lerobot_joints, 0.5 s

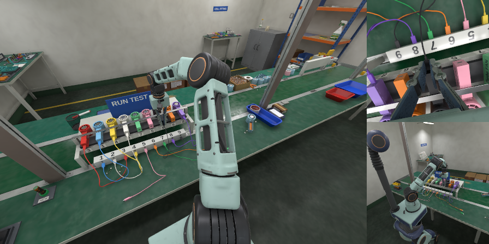R joints 28 50 40 77 -33 66 16, 608 -51 158, -3 -1 -100, 1 100 -1, 11. Torso joints 324. Base. Camera -7 100 717, 67 -32 -67, -43 -90 0
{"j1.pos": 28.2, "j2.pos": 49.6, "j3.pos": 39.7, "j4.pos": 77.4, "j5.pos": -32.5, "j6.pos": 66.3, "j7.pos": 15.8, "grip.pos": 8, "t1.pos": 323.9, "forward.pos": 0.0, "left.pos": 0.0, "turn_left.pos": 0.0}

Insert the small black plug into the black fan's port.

{"j1.pos": 29.4, "j2.pos": 48.4, "j3.pos": 40.4, "j4.pos": 79.6, "j5.pos": -33.0, "j6.pos": 63.7, "j7.pos": 16.5, "grip.pos": 17, "t1.pos": 323.8, "forward.pos": 0.2, "left.pos": 0.0, "turn_left.pos": 0.0}
